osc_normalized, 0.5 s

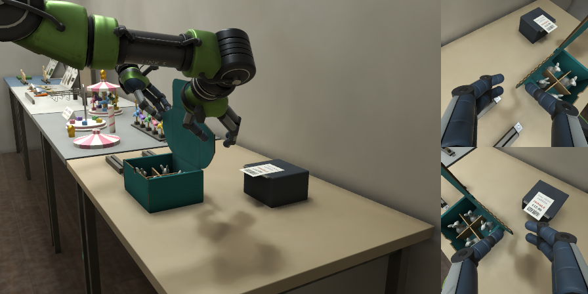R 532 -110 175, 46 44 -77, 69 -72 0, 36, tips 0 -27 146, 12 26 147, -12 26 147. L 535 198 175, 46 -45 -76, -70 -71 0, 35, tips 0 26 145, 12 -25 147, -12 -25 147. Base. Camera 101 -868 382, 49 83 -25, 86 -50 0

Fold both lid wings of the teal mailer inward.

[0.017, 0.215, -0.004, 0.000, 0.000, 0.000, 0.44, 0.000, 0.000, 0.000, 0.000, 0.000, 0.000, 0.000, 0.000, 0.000, 0.006, -0.194, -0.004, 0.000, 0.001, 0.014, 0.44, 0.000, 0.000, 0.000, 0.000, 0.000, 0.000, 0.000, 0.000, 0.000, 0.000, 0.000, 0.000]
